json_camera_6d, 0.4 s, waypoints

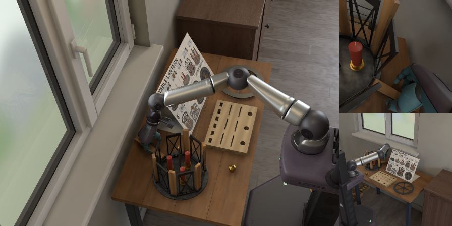R -67 151 1919, 26 54 80, -71 67 -22, 25, tips 15 19 124, 15 75 125, 6 44 74, -10 40 66, -21 39 59. Base. Camera 1631, -5 -64 -77
{"arm": {"position": [-0.067, 0.151, 1.919], "rotation": [0.650, 0.512, -0.561, -0.713, 0.667, -0.217], "gripper": 0.025, "thumb": [0.015, 0.019, 0.124], "index": [0.015, 0.075, 0.125], "middle": [0.006, 0.044, 0.074], "ring": [-0.010, 0.040, 0.066], "little": [-0.021, 0.039, 0.059]}, "base": [0.000, 0.000, 0.000]}

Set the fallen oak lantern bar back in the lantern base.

{"arm": {"position": [-0.065, 0.172, 1.943], "rotation": [0.656, 0.502, -0.564, -0.707, 0.671, -0.224], "gripper": 0.025, "thumb": [0.015, 0.019, 0.124], "index": [0.015, 0.075, 0.125], "middle": [0.006, 0.044, 0.074], "ring": [-0.010, 0.040, 0.066], "little": [-0.021, 0.039, 0.059]}, "base": [0.000, 0.000, 0.000]}
